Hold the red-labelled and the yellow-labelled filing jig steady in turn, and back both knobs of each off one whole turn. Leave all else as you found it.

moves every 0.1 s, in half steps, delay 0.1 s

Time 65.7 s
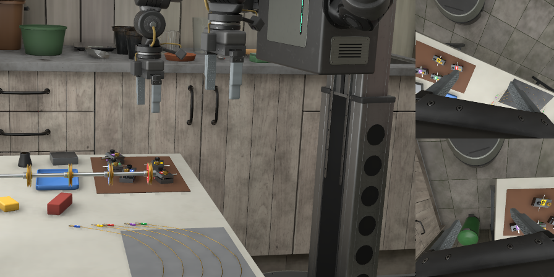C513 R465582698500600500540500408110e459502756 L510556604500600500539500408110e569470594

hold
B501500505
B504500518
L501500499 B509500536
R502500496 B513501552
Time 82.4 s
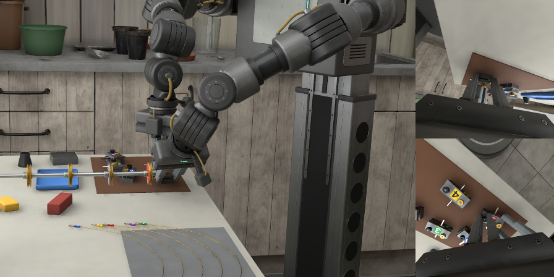C513 R479605630500600500593500462011e476514688 L483607622472569566408500461029e558523598

R500500500500382500500
R502500499500382500500
R502500499500382500500e505488496
R502500499500384500500e504498499
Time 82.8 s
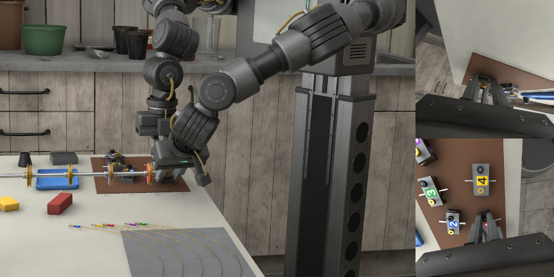C513 R479605630500600500592500539011e477510687 L483607622472569566408500461029e558523598

R502500499500382500500e499502498
R502500499500382500500e499500498
R502500499500382500500e499502498
R502500499499382498500
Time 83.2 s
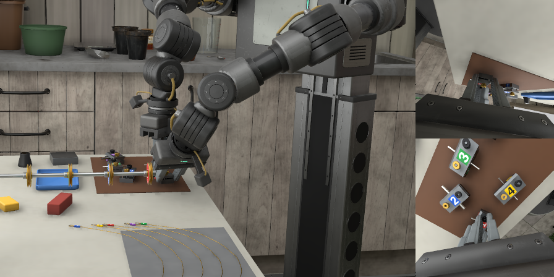C513 R479605630500600500538500593011e477509687 L483607622472569566408500461029e558523597

R500502500499384498500e500500500
R501502502499382498500e498502501
R501502502500382500500e500504500
R501502502500384500500e497506499
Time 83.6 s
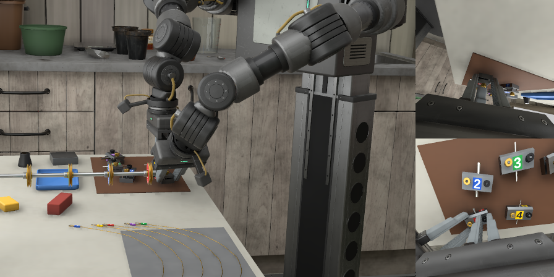C513 R479604630500600500461500592011e477509687 L483607622472569566408501461029e557523598

R500502500500382500500e499504498
R501502502499382498500e496502501
R501502502500382500500e498500501
R501502502500382500500e498500501
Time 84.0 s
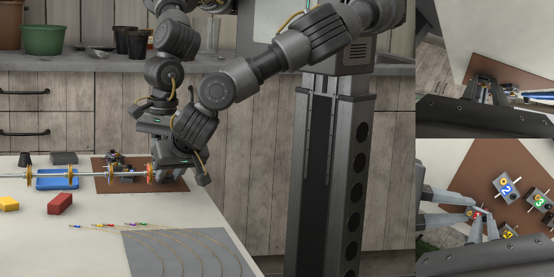C513 R479604630500600500407500538011e477509687 L483607622472569566408500461029e557523598

R501502502500382500500e498500501
R500502500502382499500e501502497
R500502500502382499500e501504497
R500502500500382500500e500504500 Le502498499
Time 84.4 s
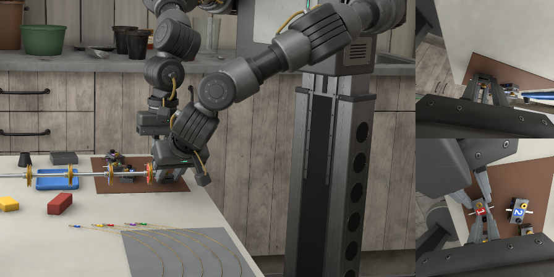C513 R479604630500600500408500461011e477509687 L483607622472569566408500461029e557523598

R498502501499382498500e496502501
R498502501499384498500
R501502502500382500500e506486498 L501500502
R501502502501382502500
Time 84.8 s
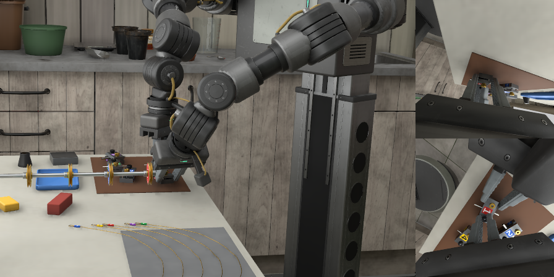C513 R479604630501600500462500407011e477508687 L482607622472569566408500461029e557523598

R500502500500386500500
R500502500500400500500
R500502500500420500500
R500502500500452500500
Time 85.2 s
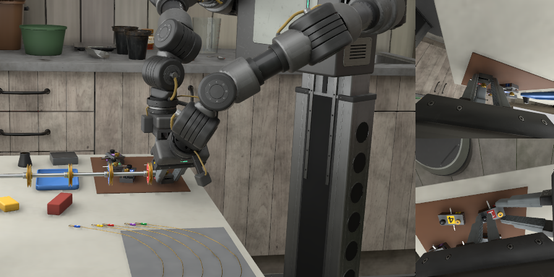C513 R479604630500600500535500406011e478504687 L482607622472569566408500460029e558523597

hold
R500502500500496500500
hold
hold
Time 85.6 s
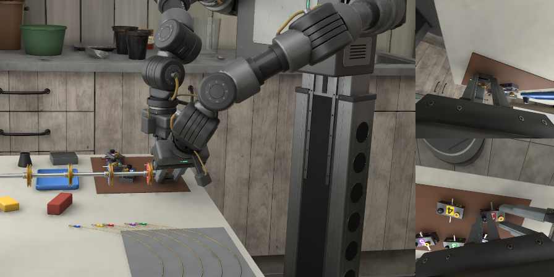C513 R479604630500600500555500416011e479502686 L482607622472569566408500460029e558523597

R500502500500502500515 L500500500500502500516
hold
hold
hold
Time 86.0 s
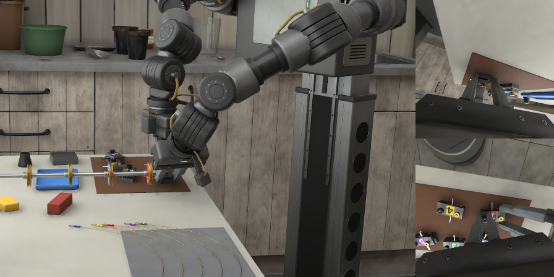C513 R479605630500600500555500416018e479502686 L482607622472569566408500461038e557523598

hold
hold
R500488500500502500500 L501490502
R498472501500504500500 L501472502
R498458505498516501500 L500460500499502503500
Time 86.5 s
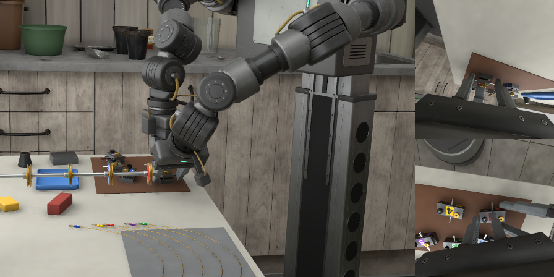C513 R479604630500600500554500416026e479502686 L483607622472569567408500461045e557522598

R498458512494536500500 L500460500496504506500
R499466518490562497503 L499466503488516513500
R495476526487586494500 L498476505480532525500
R495484530485604491504 L496484506470550538497
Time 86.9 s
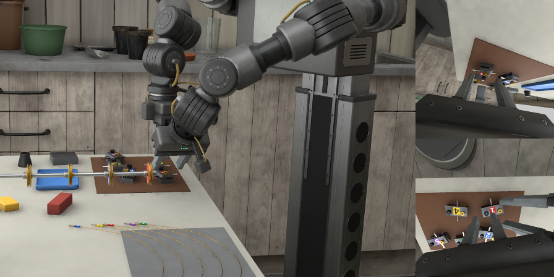C513 R479597632500600497535497406026e474496690 L483599622472570565407495465045e559517596

R493490531484612487500 L497490508463564547500
R495492530484616483500 L497490510460574551500e480460510
R495494530485618480500 L497492510458578551500e483468511
R497494529484616476503 L496494510457580550497e483472511
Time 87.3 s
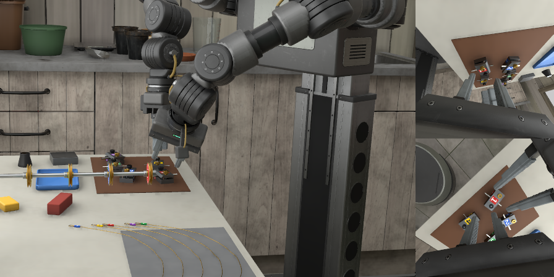C513 R477594638501599485464487408030e459498700 L482597623475577559407464508042e556508597

R496496527485616474500 L496494512457584550500e484472513
R496498527485614469500 L497494514460586544500e479472517
R495498526486616465500 L497494514461590542500e477474518
R497498525485614463503 L495496515462590539497e477480518
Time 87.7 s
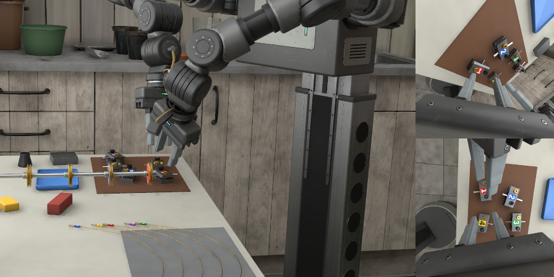C513 R477593643502596474408492461033e447504711 L481596625479584549442449563039e553503600

R497500525486612460500 L494498517464592538500e476482520
R498502522486608456500 L497498519465592536500e475482523
R497502520488608453500 L495498519466594533500e472480526
R497502520486606450503 L495498519466596529497e472484526
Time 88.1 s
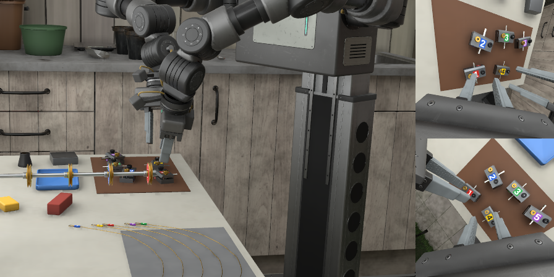C513 R476593648503592462408517534036e439513722 L480595629484591539504461592036e549499603

R497502520487604447500 L496500521469598525500e471482529
R497502520488606442500 L496500521470600523500e468486532
R499502518489604440500 L492500523471600520500e467486535
R499504518488600438503 L493502525473598518497e466490538
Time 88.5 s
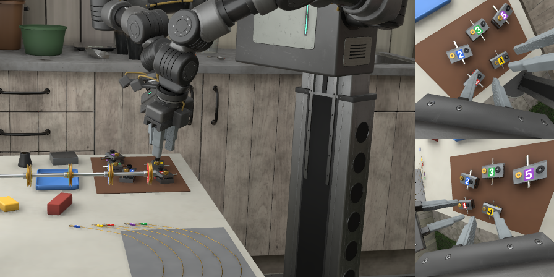C513 R475594652504587451462546580039e434523732 L479595632489595528566486574033e543496609

R498506516486598434500e487550559 L493504525474600515500e464490538
R498506516487596430500 L495504526475602512500e464484545
R500508515488594427500 L493504526476604510500
R499508513490590426503 L494504528477602507497
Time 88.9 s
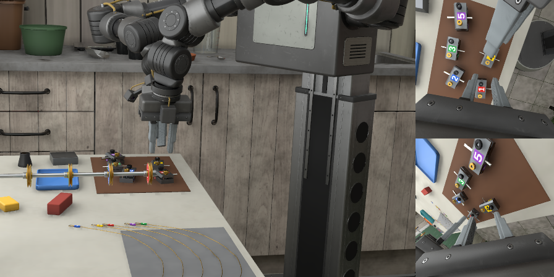C513 R475594655505581441540553575042e432532744 L478596637493598517598504517030e536494617

R501508513489590425500 L493506531477602503500
R500508511490582426500 L494506528480594499500
R499508509491568435500 L495506524484580498500
R499504507494548453500 L495504515488558498500
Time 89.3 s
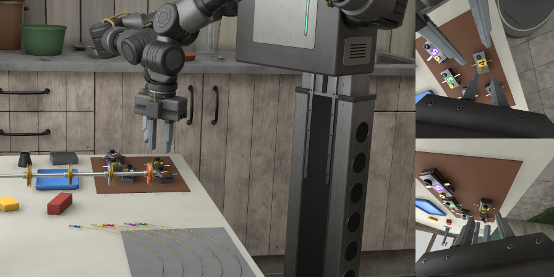C513 R475596657505573432592522532045e433544755 L477597643498600505588504452027e528489629

R501502502495528472500 L497504510495536498500
R502500499497514486500 L499502503497518499500
R502502499
R501500502500500500500
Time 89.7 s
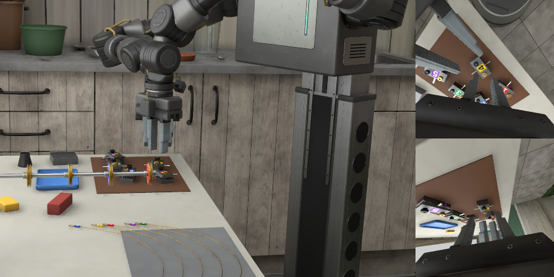C513 R475597658506569428600500508045e434549760 L476598645500600500570500429027e525487636

hold
hold
R501520491 L501514502
R500540485e510522494 L501528502
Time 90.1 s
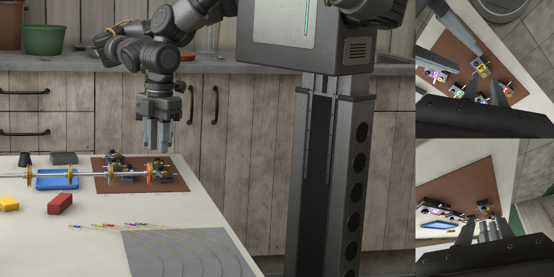C513 R475597658506569428600500508045e434549761 L476598645500600500570500428027e525487636

R501552482 L501536502
R502542484 L500532500
R502530488 L500522500
R501518493 L501514502
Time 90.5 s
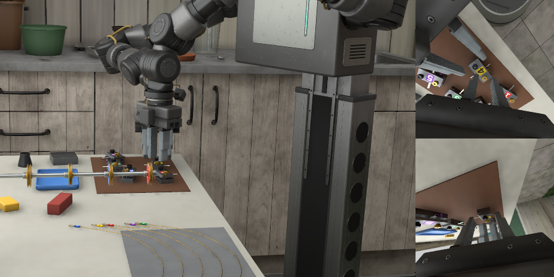C513 R475605655506570428600500508045e437554760 L476603645500600500570500429027e524492636

R501510497 L500506500
hold
hold
R500498500500502500460 L500500500500500500472
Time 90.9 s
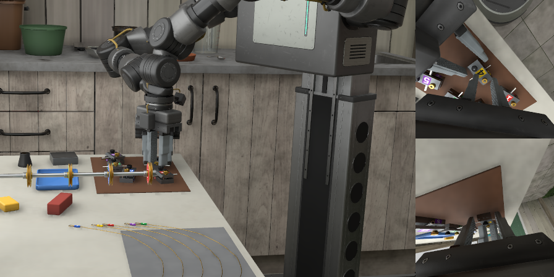C513 R475607654506569428600500508045e438556759 L476605645500600500570500429027e524493636

R500498500500502500460
R500500500500500500460
R500500500500500500470
hold
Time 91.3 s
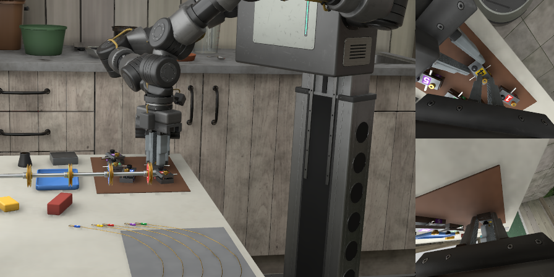C513 R475607654505569428600500507030e438556759 L476605645500600500570500429011e524493636

R500500500500500500500
L500500500500496500500
L500500500500474500500e506516483
L500500500500446500500
